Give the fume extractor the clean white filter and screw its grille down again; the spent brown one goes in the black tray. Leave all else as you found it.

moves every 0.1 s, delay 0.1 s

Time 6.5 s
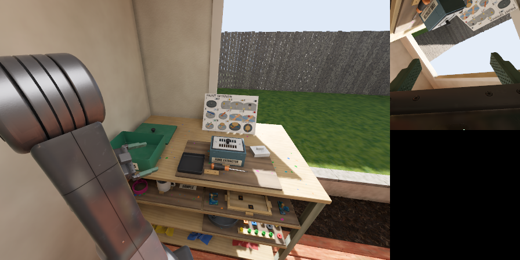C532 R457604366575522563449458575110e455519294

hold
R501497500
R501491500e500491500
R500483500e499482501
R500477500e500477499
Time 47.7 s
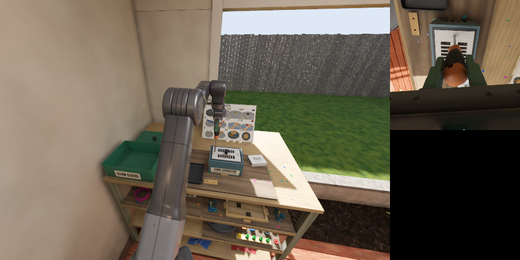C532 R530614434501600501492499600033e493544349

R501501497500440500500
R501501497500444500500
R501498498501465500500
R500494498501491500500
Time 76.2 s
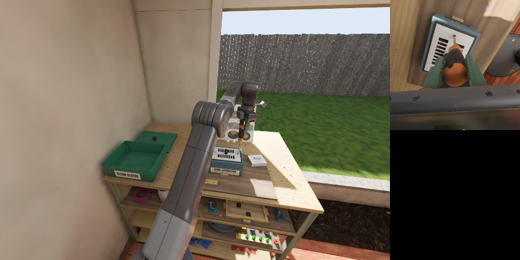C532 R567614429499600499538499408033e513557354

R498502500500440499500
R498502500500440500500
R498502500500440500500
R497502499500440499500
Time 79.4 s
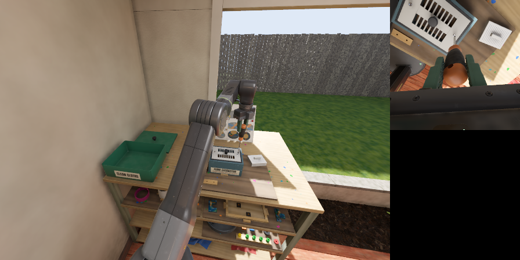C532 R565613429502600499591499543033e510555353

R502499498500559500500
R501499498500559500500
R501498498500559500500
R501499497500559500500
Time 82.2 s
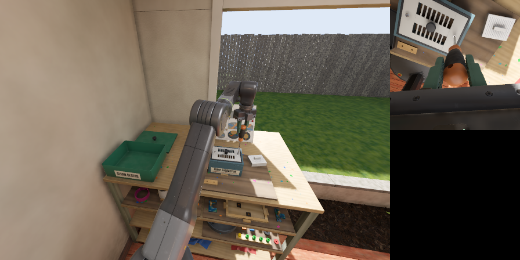C532 R565614429501600500590499544033e511555354

R498502497500440499500
R498502497500439499500
R499502497500439499500
R499502497500440499500
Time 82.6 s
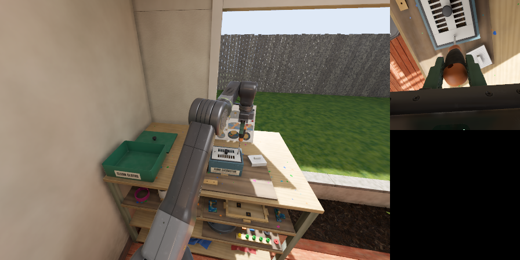C532 R565614428501600501523499597033e510553352

R500502497500440499500
R500502497500440499500
R501501497500444500500
R500498497500464500500
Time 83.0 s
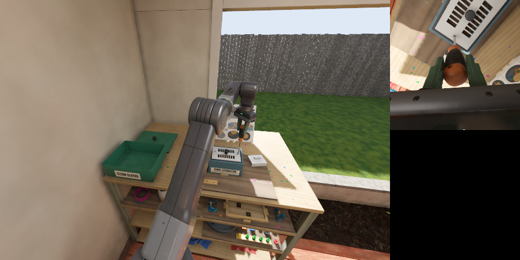C532 R565614428500600501441499581033e510552352

R500495498500490500500
R498494499500521499500
R498496500500546499500
R498498501500557500500
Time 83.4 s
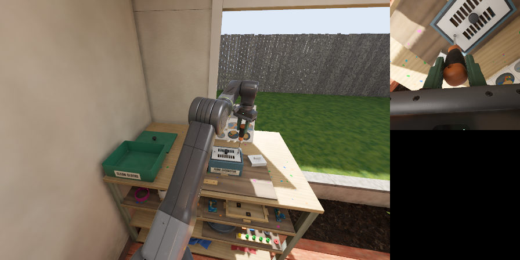C532 R565613427500600501443499582033e510552351

R499499501501558500500
R500499501500558500500
R500498501500559500500
R500499501500559500500
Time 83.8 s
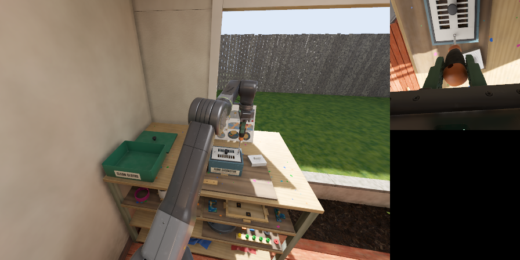C532 R565612428501600501526499597033e510553352

R500499500500559500500
R501498500500559500500
R502498500500559500500
R502499499500559500500
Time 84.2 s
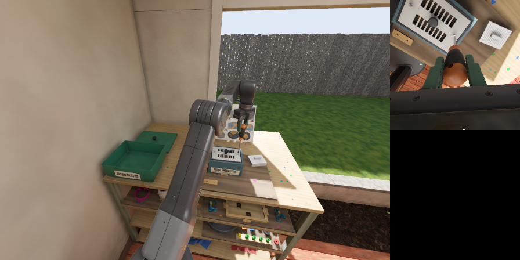C532 R565612429501600499591499542033e511555353

R502499498500559500500
R502499497500559500500
R502499497500559500500
R501499497500559500500
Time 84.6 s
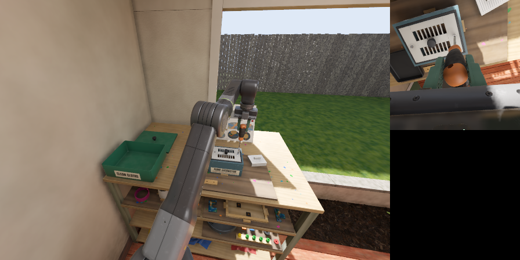C532 R566613429500600498591499458033e512556354

R501498497500559500500
R500498496500559500500
R500499496500559500500
R500499496500559500500
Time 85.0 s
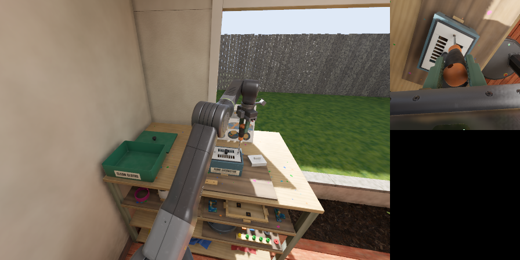C532 R567613428499600498526499403033e512557354

R499499496500559500500
R499498496500559500500
R498498497500555500500
R499499498500534499500
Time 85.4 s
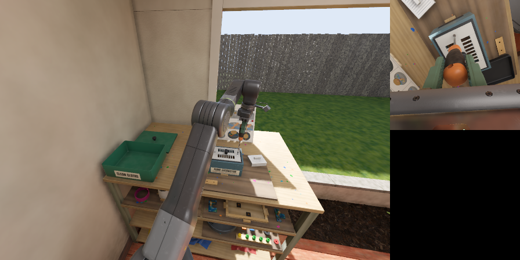C532 R567612427498600500443498418033e512555353

R499499498500512499500
R499499498500502500500
hold
hold
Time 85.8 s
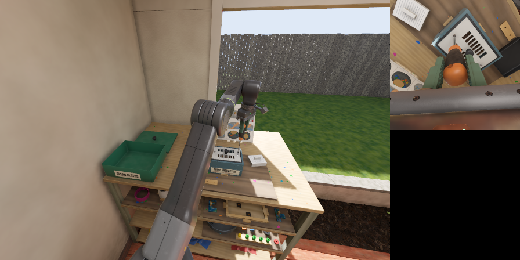C532 R566613427498600500427499431033e512554353

R499502499
R499506499501496500500
R500505499500476500500
R500502500500454500500
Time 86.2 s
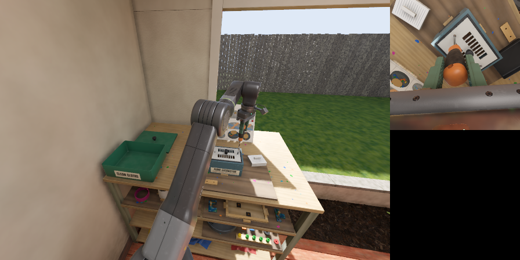C532 R566614427498600500432499427033e512554353

R500502501500443500500
R500502501500441500500
R500501501500441500500
R499501501500440500500
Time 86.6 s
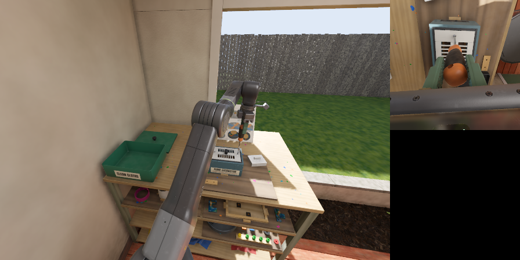C532 R567614428499600499507499400033e513556354

R498501501500440500500
R498501500500440500500
R498501500500441500500
R498501500500441500500
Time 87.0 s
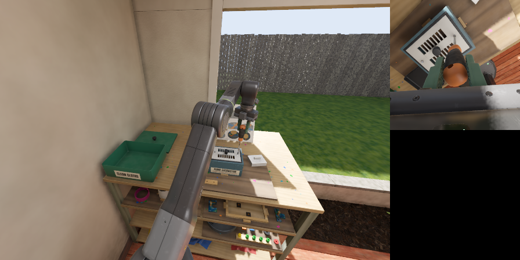C532 R567614429500600498574499433033e512557355

R497501499500440499500
R497502499500440499500
R497501498500440499500
R498501498500440500500
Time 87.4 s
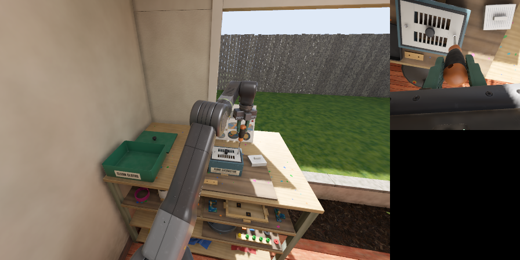C532 R566614429501600499597499524033e511556354

R498502497500440500500
R498502497500441500500
R498502497500441499500
R499502497500440500500
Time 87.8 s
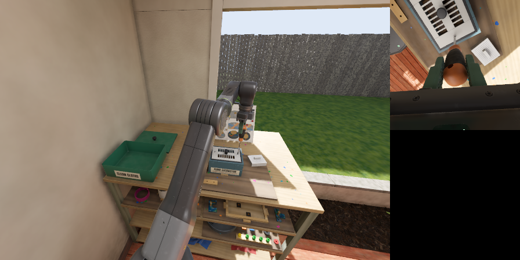C532 R565614429501600500544499590033e511554353

R499502496500440500500
R500502496500441500500
R500502497500441500500
R500501497500444500500
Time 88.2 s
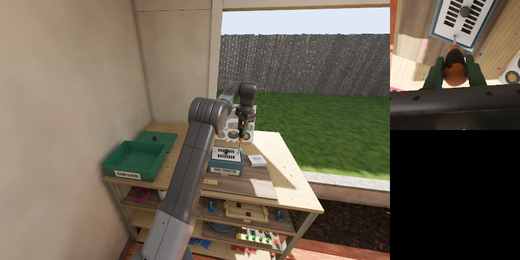C532 R565614428500600501460499591033e510552352

R500498497500464500500
R499494498500490500500
R498494499500522500500
R498496500500546500500
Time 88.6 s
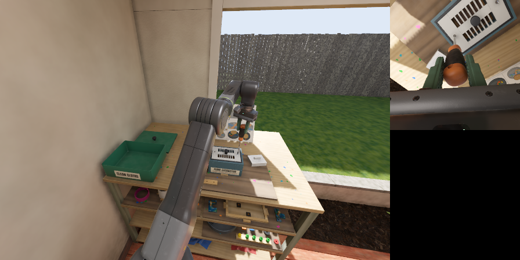C532 R565613427500600501430499571033e510552351

R499498501500556500500
R499499501500558499500
R499499501500559499500
R499499501500559500500
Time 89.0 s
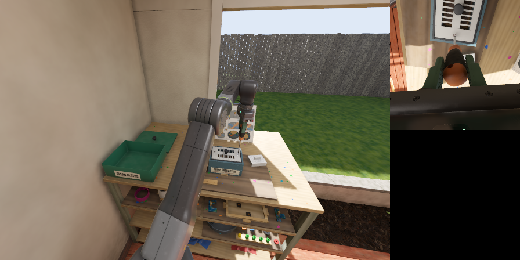C532 R565612428501600501493499600033e510552352

R500499501500559500500
R501499500500559500500
R501498500500559500500
R502498499500559500500
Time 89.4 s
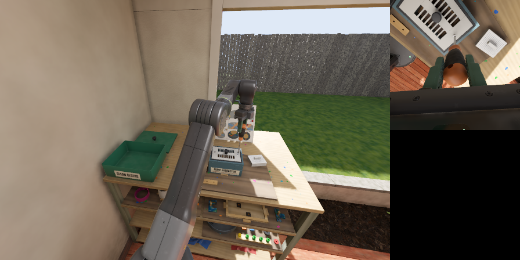C532 R565612429502600500572499569033e510554353

R502499499500559500500
R502499498500559500500
R502499498500559500500
R501498498500559500500
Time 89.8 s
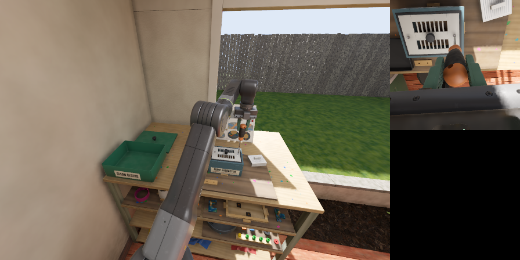C532 R566612429500600498598499478033e511556354

R501499497500559500500
R501499496500559499500
R501499496500559500500
R500498496500558500500
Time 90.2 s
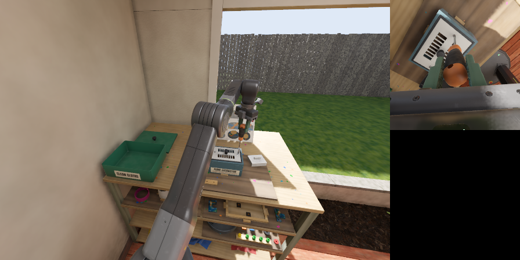C532 R567612429500600498546499411033e512557355

R499499496500559500500
R499499496500559500500
R499498496501559499500
R499499497500555499500
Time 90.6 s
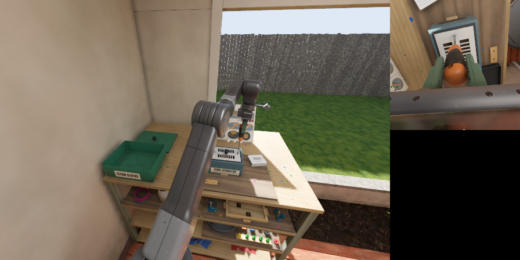C532 R567613428498600499472498404033e513556354

R498502498500535500500
R499506499500509500500
R500504499500478500500
R500501499500454500500
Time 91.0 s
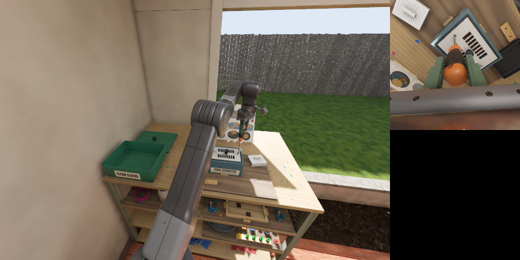C532 R567614427498600500432499427033e512555353

R500502500500442500500
R500501501500440500500
R500501501500440500500
R499501501500440500500
